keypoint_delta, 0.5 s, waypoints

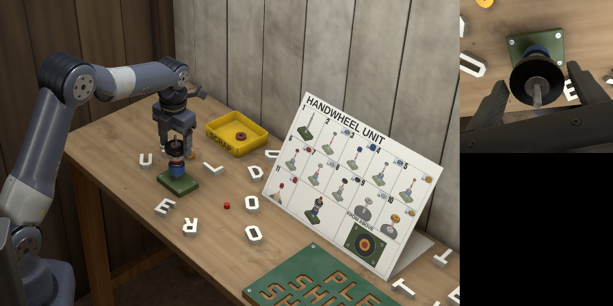R -140 1203 1573, 0 100 0, 77 0 -63, 72. Base. Camera 2153, 0 61 79, 100 0 0

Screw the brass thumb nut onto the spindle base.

R515501529489501484510501517 B500500500
